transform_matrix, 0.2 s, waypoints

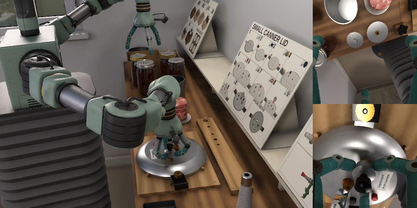R 401 -306 54, 4 2 -100, -85 53 -3, 31, tips 0 -25 132, 20 11 132, -20 10 132. L 459 161 299, 0 0 -100, 0 -100 0, 142, tips 0 82 147, 71 -41 147, -71 -41 147. Base. Camera 129 -1177 673, 24 87 -43, 96 -29 -5
right matrix: -0.527 -0.849 0.041 0.401 -0.849 0.528 0.017 -0.306 -0.036 -0.025 -0.999 0.054; gripper: 0.031; thumb: 0.000 -0.025 0.132; index: 0.020 0.011 0.132; middle: -0.020 0.010 0.132
left matrix: 1.000 0.000 -0.002 0.459 0.000 -1.000 0.002 0.161 -0.002 -0.002 -1.000 0.299; gripper: 0.142; thumb: 0.000 0.082 0.147; index: 0.071 -0.041 0.147; middle: -0.071 -0.041 0.147
base: 0.000 0.000 0.000

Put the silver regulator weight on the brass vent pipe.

right matrix: -0.527 -0.849 0.041 0.401 -0.849 0.528 0.017 -0.307 -0.036 -0.026 -0.999 0.056; gripper: 0.036; thumb: 0.000 -0.028 0.132; index: 0.023 0.013 0.132; middle: -0.023 0.012 0.132
left matrix: 1.000 0.000 -0.002 0.459 0.000 -1.000 0.001 0.160 -0.002 -0.001 -1.000 0.299
